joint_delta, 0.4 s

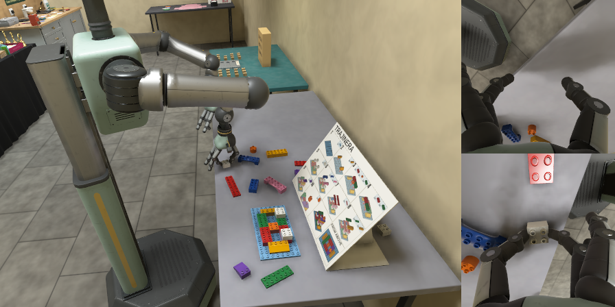R joints 81 14 -112 101 -68 -11 2, 406 -29 783, -4 1 -100, -99 10 4, 25, tips 0 -22 144, 23 78 145, 0 21 146, -23 84 143. L joints 78 49 -99 104 -74 -12 -12, 476 261 819, 0 1 -100, 92 39 0, 76, tips 0 48 145, 23 -102 129, 0 -46 146, -23 -101 131. Torso joints 755. Base. Camera 38 -1030 1558, 30 77 -57, 91 -40 -6

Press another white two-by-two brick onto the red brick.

R542663478627506489480486t500526488i500499501m500462480r500504497 L501501500501499501501499t500500500i500501501m500500500r500497497 T499 B500500500
